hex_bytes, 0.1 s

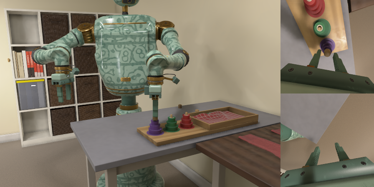R -361 229 1067, -1 100 0, -29 0 -96, 50. L 58 266 928, -1 100 1, -8 1 -100, 40. Base. Camera 1155, 0 20 98, 100 2 0

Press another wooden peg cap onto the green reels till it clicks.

8008008008008008008B98347B97AC7F881A7FBA31800800800
